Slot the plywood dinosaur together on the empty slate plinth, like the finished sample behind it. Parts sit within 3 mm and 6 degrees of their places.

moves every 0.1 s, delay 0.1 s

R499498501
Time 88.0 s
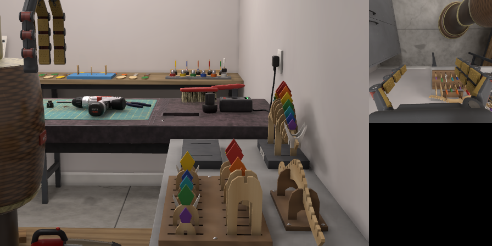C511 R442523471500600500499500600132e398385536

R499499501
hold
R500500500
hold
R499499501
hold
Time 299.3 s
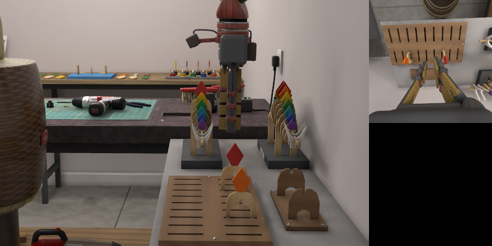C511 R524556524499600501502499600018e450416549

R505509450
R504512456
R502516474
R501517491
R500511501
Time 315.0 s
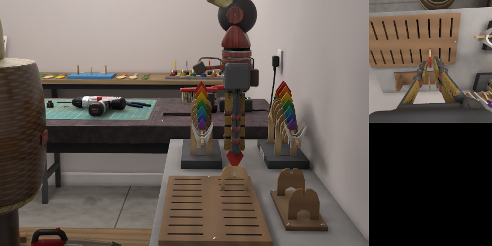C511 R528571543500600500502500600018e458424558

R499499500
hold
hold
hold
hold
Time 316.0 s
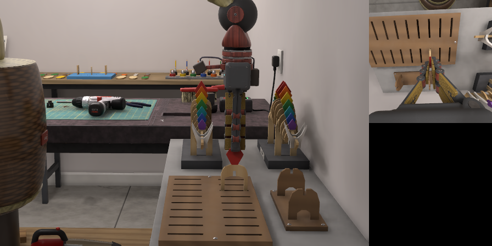C511 R528570543500600501502500600005e457423558

R497452507
R495452521
R493458535
R491466546
R491471551
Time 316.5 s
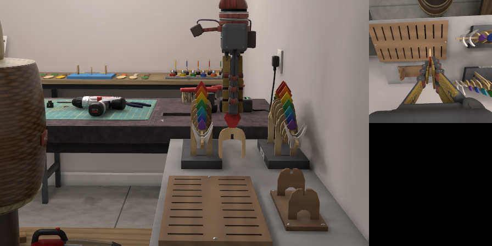C511 R526547552500600500502500600005e446407566

R490474552
R490474552
R489473551
R489473550
R489474550
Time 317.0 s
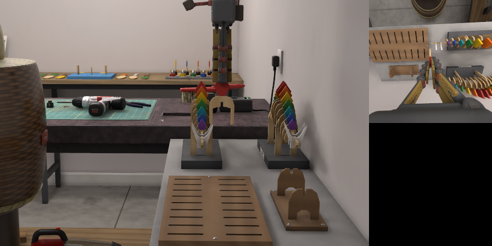C511 R522535577500600499502501600005e439399577

R490474551
R490474551
R490474550
R490473550
R490474550
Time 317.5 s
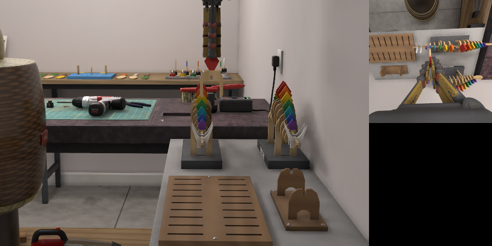C511 R517521606500600499502501600005e430392590

R489479550
R489487549
R492511538
R495536523
R497552508
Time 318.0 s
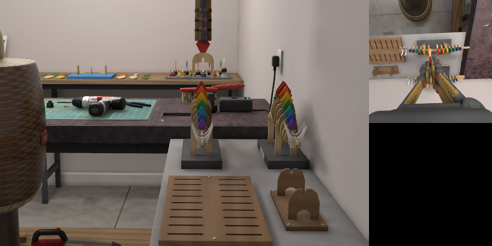C511 R512518630500600499502501600005e430394599

R500550501
R499540497
R498527497
R497512498
Re510504504
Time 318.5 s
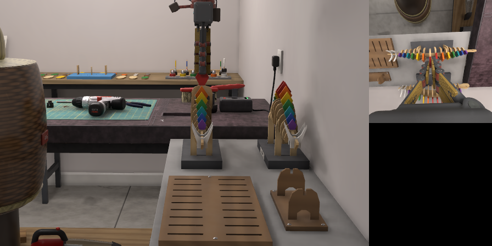C511 R512538631499600500502500600005e436401602

R499499499
hold
hold
hold
hold
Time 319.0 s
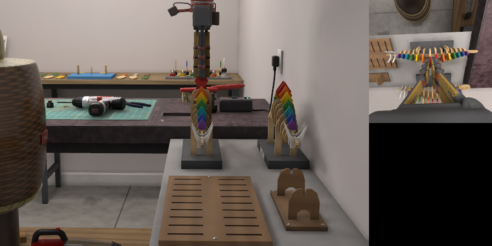C511 R512540631500600500502500600005e437402602

R499499499
R499500499
hold
R499500498
hold
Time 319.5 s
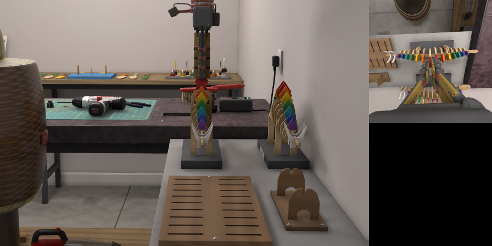C511 R512540631500600500502500600005e438402602

R498500499
R498502499
R498505499
R499507499
R499507499
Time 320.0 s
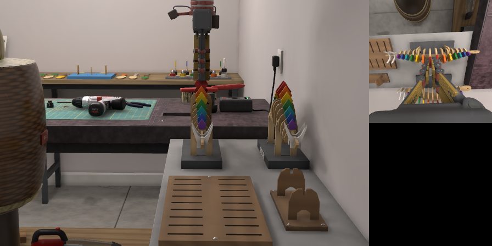C511 R512543631500600500502500600005e438403603

R499506499
R499505499
R498504498
R498504498
hold
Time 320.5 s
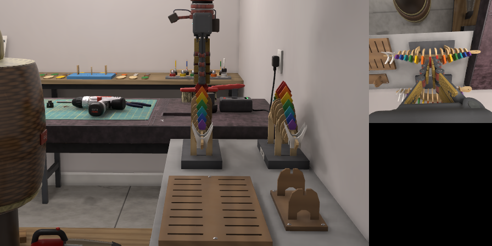C511 R512544631500600500502500600005e440404603

hold
hold
hold
hold
hold
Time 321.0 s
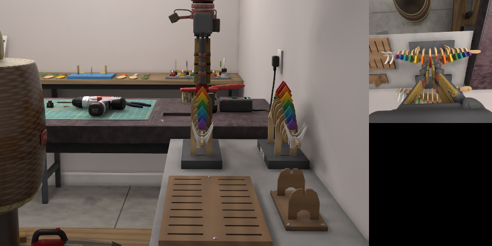C511 R512544631500600500502500600005e440404603

hold
hold
R497500498
R497496498
R498492498
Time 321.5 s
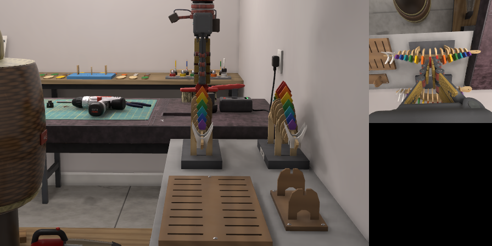C511 R512544631500600500502500600005e439404603

R498488499
R498487499
R498489498
R499493498
R499496499
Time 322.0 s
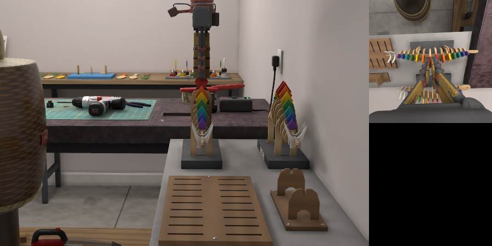C511 R512540631500600500502500600005e437402602

hold
hold
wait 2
R498498498
R498498497
hold
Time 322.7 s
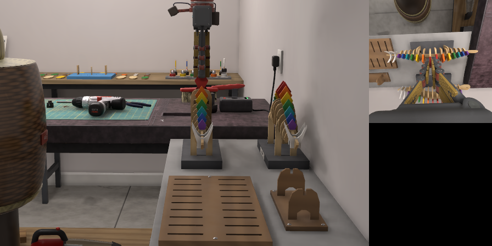C511 R512540631500600500502500600005e437402602

R499498498
hold
hold
R499500499
R499503498
R499505498
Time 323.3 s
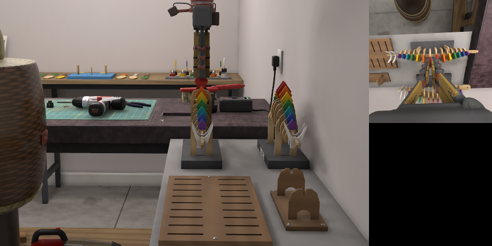C511 R512541631500600500502500600005e437402602

R499506499
R499506499
R499507499
R499507499
R499506499
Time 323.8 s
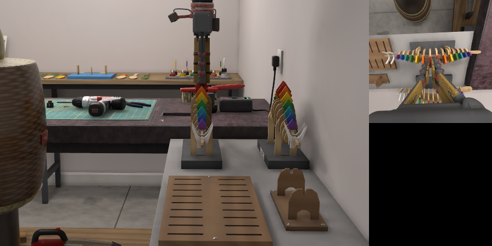C511 R512545631500600500502500600005e439404603

hold
hold
hold
hold
R499501499
R499504499500500500510
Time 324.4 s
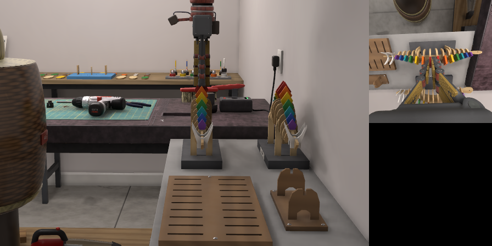C511 R512546631500600500502500600005e440405603

R498503499500500500507
hold
hold
R499498498
hold
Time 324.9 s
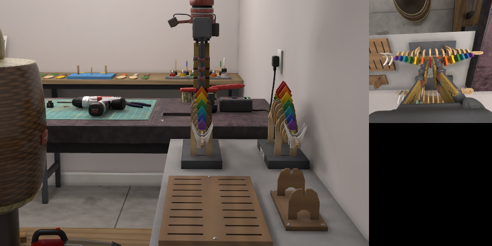C511 R512547631500600500502500600013e440405603

hold
hold
R499491499
R498481499
R499468499
R498460499500500500540
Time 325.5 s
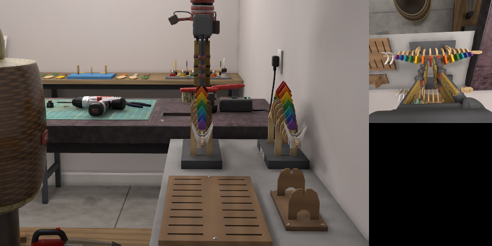C511 R512544631500600500502500600013e439404603

R499454499500500500540
R499452499500500501540
R499453499500500501540
R499458499500500501540
R500467499500500500540
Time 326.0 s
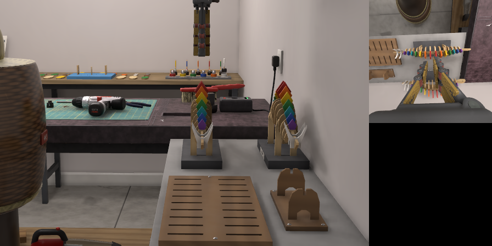C511 R512522631499600500502500600019e430394599

R499477499500500500540
R499488499500500500535
hold
hold
hold
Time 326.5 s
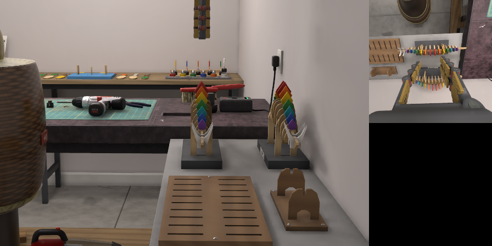C511 R512513631499600500502500600066e426391598

hold
hold
hold
hold
hold
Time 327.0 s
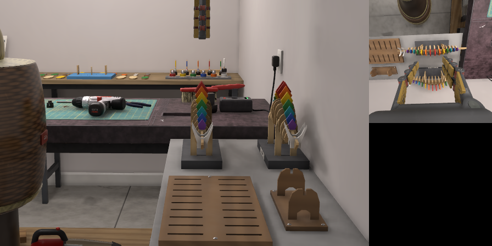C511 R512513631499600500502500600070e426391598

hold
hold
hold
hold
hold
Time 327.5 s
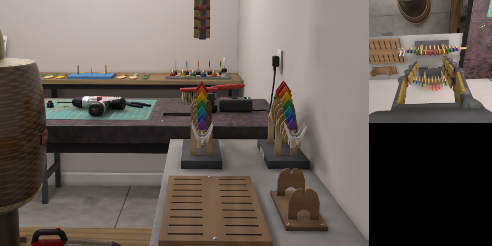C511 R512513631499600500502500600070e426391598

done
